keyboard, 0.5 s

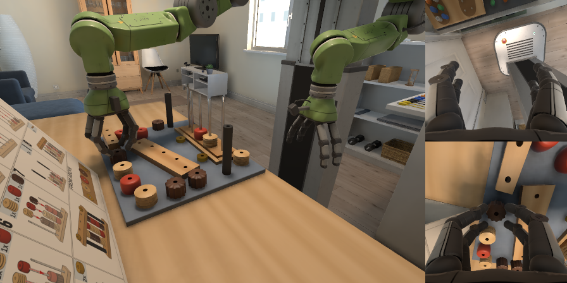R -246 256 511, 0 100 0, 67 0 75, 28, tips 19 -21 147, 18 23 147, -18 22 147, -18 -24 147. L 274 288 556, 0 100 0, -28 0 96, 126, tips 18 74 147, 18 -74 147, -18 -74 147, -18 74 147. Base. Camera 1095, 0 43 90, 100 0 0

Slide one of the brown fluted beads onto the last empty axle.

R> f17 x25 thumb -1 10 -4 index 0 -13 -5 middle 0 -14 -6 ring 0 13 -5
